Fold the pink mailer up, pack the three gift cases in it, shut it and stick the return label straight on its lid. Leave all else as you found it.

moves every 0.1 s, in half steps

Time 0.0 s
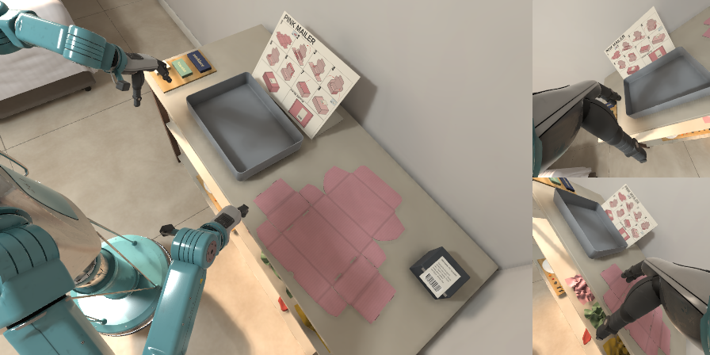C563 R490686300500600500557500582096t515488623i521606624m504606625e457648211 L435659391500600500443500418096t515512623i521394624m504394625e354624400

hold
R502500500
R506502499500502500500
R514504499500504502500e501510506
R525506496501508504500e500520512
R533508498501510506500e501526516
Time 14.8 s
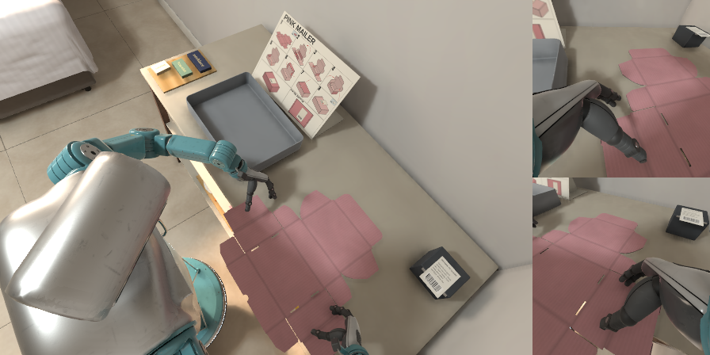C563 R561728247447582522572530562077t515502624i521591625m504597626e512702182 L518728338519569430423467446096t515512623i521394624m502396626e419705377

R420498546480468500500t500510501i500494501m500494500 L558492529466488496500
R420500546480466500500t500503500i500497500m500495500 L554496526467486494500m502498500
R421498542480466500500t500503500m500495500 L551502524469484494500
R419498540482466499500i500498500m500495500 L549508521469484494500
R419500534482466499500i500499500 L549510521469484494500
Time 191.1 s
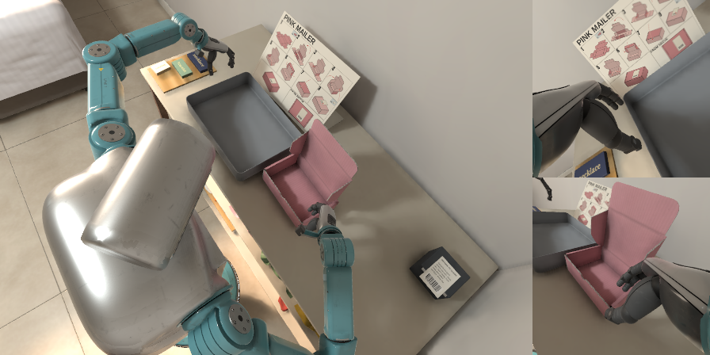C563 R551707315464590525559501581050t515514625i521580626m504579625e552691214 L473707471506600492418500442074t515498624i521409625m504409625e399656411

R538494436508522503500 L442504561516498511500
R546494429504518499500 L472502529
R555492425501514494500e477426414 L495500507504500503500
R560492419498510491500
R564492418496508489500
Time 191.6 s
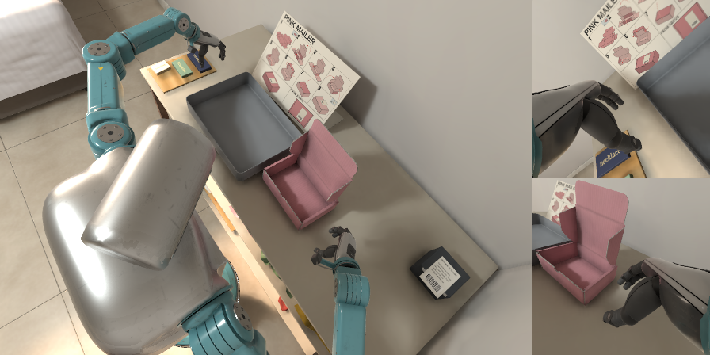C563 R564705296471590533570497571060t515510625i521584626m504584625e546675192 L465707479501600500419500442074t515498624i521409625m504409625e399655411

R564492416496506489500
R564492418494506489500
R564492418494508487500e477338483
R550492436496506489500
R529494465499504494500
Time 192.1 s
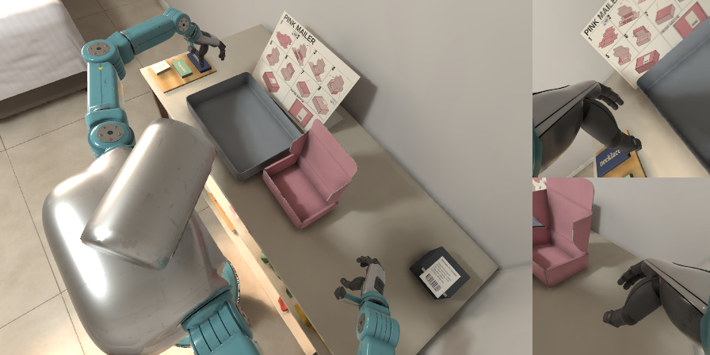C563 R580703276482593531574492567060t515509625i521584626m504584625e539639183 L465707479501600500419501442074t515498624i521409625m504409625e399655411

hold
hold
hold
hold
hold
B499504500
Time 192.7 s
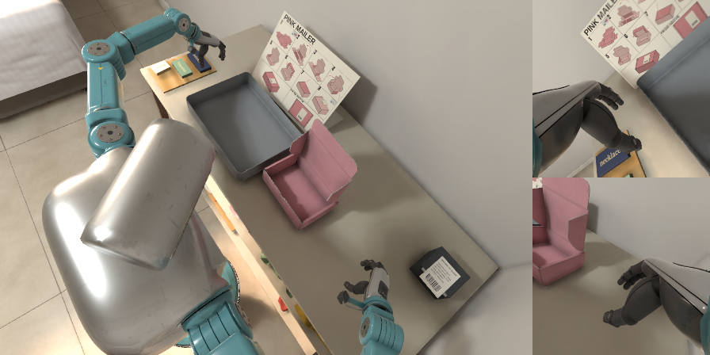C563 R582703274483594531574491566060t515509625i521584626m504584625e539638183 L465707479501600500419500442074t515498624i521409625m504409625e399655411

B499515500
B500530499
B501544499
B501553499
B501555499
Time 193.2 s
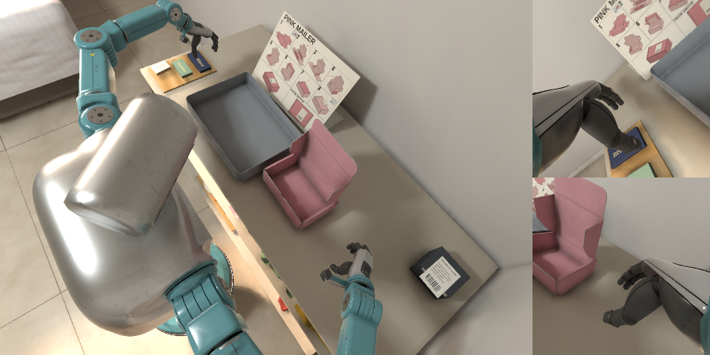C563 R571703289483594531574491566060t515509625i521584626m504584625e528638197 L456707493500600500419500442074t515498624i521409625m504409625e389655426

B500551499
B500543499
B500530499
B500514499
R503502496
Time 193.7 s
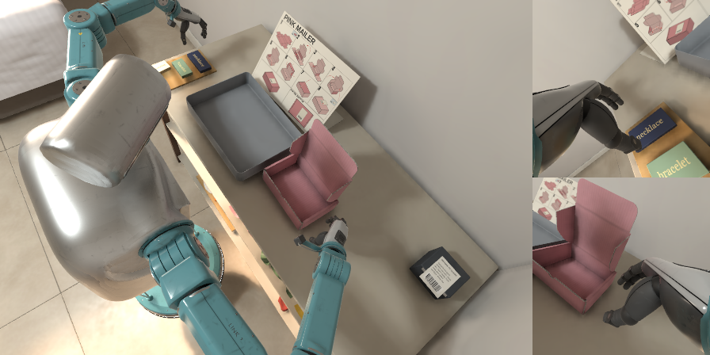C563 R559703305484594531575491566060t515509625i521584626m504584625e516638214 L444708511501600500418500442074t515498624i521409625m504409625e378655443

hold
hold
hold
hold
hold
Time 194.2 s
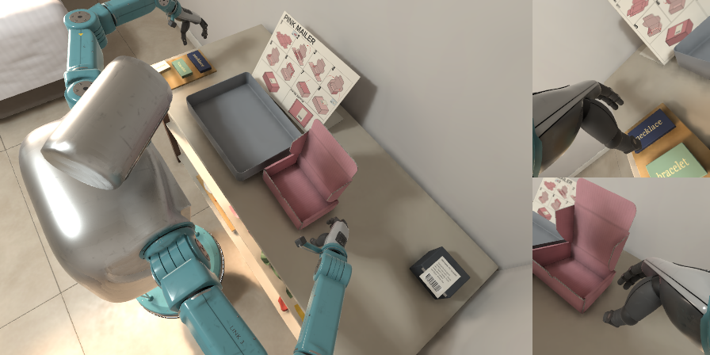C563 R560703304484594531575491566060t515509625i521584626m504584625e517638213 L445707510501600500418500442074t515498624i521409625m504409625e378655442

hold
hold
L500520502
L500540502
L499550504
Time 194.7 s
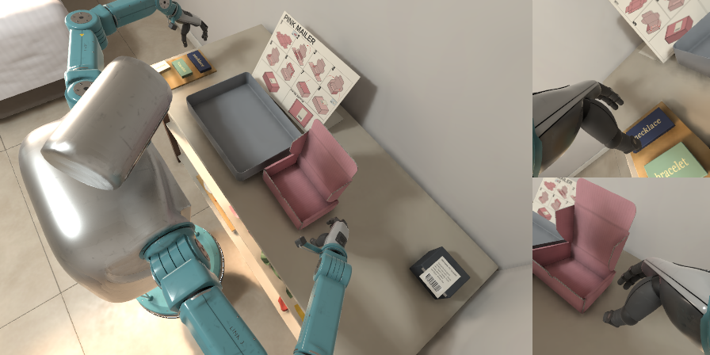C563 R560703304484594531575491566060t515509625i521584626m504584625e517638213 L445710510501600500418500442074t515498624i521409625m504409625e379656442

L499546504
L502528502
L500510500
hold
L498500500500500502500
